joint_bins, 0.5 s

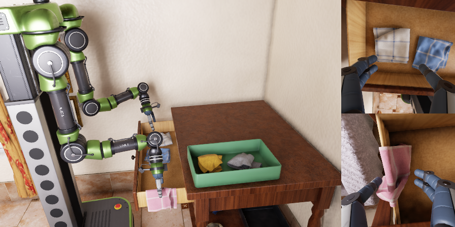R joints -7 -6 96 -38 -96 -80, 419 -245 702, 4 3 -100, 8 100 3, 69, tips 0 -44 145, 12 43 146, -12 43 146. L joints 23 -5 104 42 -106 67, 443 285 762, 21 -2 -98, -8 -100 0, 90, tips 0 54 146, 12 -53 147, -12 -52 147. Torso joints 601. Base. Camera 363 -1187 1542, 12 89 -43, 99 -16 -5

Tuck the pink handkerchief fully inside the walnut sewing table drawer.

126 128 128 128 126 130 141 128 128 128 128 128 128 128 128 128 128 128 128 128 128 128 181 128 128 128 128 128 128 128 128 128 128 128 128 128
